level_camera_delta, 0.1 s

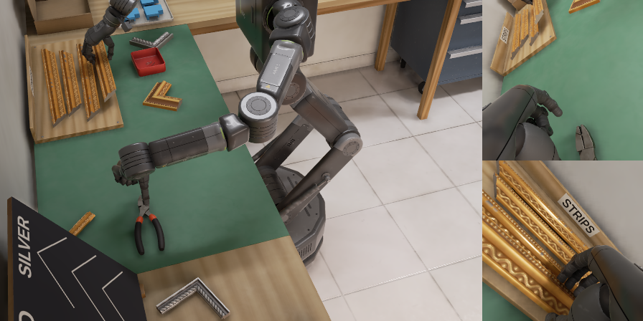R -484 1039 1618, -6 99 9, -92 -2 -39, 40, tips 15 19 124, 20 74 125, 4 73 125, -13 68 122, -28 70 109. L -267 1042 1000, 1 100 0, 45 0 -90, 53, tips 15 2 125, 15 -88 123, 6 -44 75, -10 -40 66, -21 -39 59. Base. Camera 1109, 0 69 73, 100 0 0

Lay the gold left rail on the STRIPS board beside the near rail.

R504525492500501500485t504539486i499477493m500488497r500499500l500500500 L499505503500502501488t500491495i500510486m500500500r500500500l500500500 B500500500
